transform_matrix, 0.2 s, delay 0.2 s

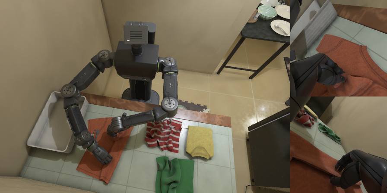R 656 -92 880, 17 29 -94, 49 80 34, 22, tips 13 22 104, 18 57 105, 4 56 105, -11 57 102, -24 58 92. L 495 -74 884, 6 31 -95, 9 95 31, 0, tips 13 -33 105, 21 -42 105, 2 -40 106, -11 -38 102, -23 -39 92. Base. Camera 752 119 1909, -46 -4 -89, -12 99 2
right matrix: -0.854 0.490 0.173 0.656 0.520 0.803 0.292 -0.092 0.004 0.340 -0.940 0.880; gripper: 0.022; thumb: 0.013 0.022 0.104; index: 0.018 0.057 0.105; middle: 0.004 0.056 0.105; ring: -0.011 0.057 0.102; little: -0.024 0.058 0.092
left matrix: -0.995 0.085 0.058 0.495 0.099 0.947 0.305 -0.074 -0.029 0.309 -0.951 0.884; gripper: 0.000; thumb: 0.013 -0.033 0.105; index: 0.021 -0.042 0.105; middle: 0.002 -0.040 0.106; ring: -0.011 -0.038 0.102; little: -0.023 -0.039 0.092
base: 0.000 0.000 0.000

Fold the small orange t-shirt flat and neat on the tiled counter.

right matrix: -0.854 0.488 0.179 0.657 0.520 0.801 0.297 -0.090 0.001 0.347 -0.938 0.879; gripper: 0.007; thumb: 0.013 0.030 0.104; index: 0.018 0.048 0.105; middle: 0.004 0.048 0.105; ring: -0.011 0.047 0.102; little: -0.023 0.048 0.092
left matrix: -0.995 0.085 0.058 0.495 0.099 0.947 0.305 -0.074 -0.029 0.309 -0.950 0.884; thumb: 0.014 -0.055 0.096; index: 0.016 -0.029 0.100; middle: 0.004 -0.033 0.102; ring: -0.011 -0.039 0.102
base: 0.000 0.000 -0.001
